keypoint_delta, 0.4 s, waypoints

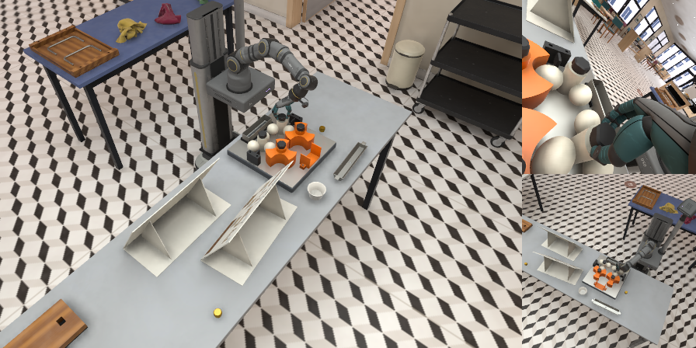R 105 1198 1412, 0 100 0, -100 0 5, 31, tips 13 17 104, 21 60 105, 5 61 105. Base. Camera 1334, 0 75 66, 100 -1 0

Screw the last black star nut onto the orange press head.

R500499500485501501515501500t500513498i498493499m500493498 B500500500
